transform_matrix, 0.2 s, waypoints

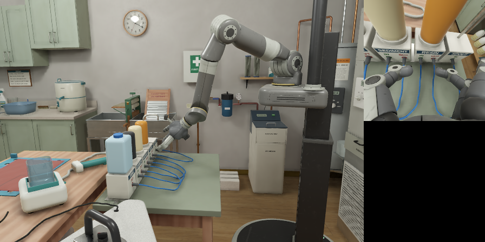R 636 230 853, 74 4 -67, 20 -97 16, 49, tips 0 -38 159, 30 125 157, 0 34 160, -30 119 162. Camera -15 1428 1276, 40 -89 -21, -92 -40 -2
matrix: 0.646 0.196 0.738 0.636 0.247 -0.968 0.041 0.230 0.723 0.156 -0.673 0.853; gripper: 0.049; thumb: 0.000 -0.038 0.159; index: 0.030 0.125 0.157; middle: 0.000 0.034 0.160; ring: -0.030 0.119 0.162

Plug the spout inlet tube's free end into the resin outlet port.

matrix: 0.572 0.292 0.766 0.599 0.290 -0.946 0.145 0.217 0.767 0.139 -0.626 0.867; gripper: 0.048; thumb: 0.000 -0.037 0.158; index: 0.030 0.124 0.157; middle: 0.000 0.035 0.160; ring: -0.030 0.123 0.159
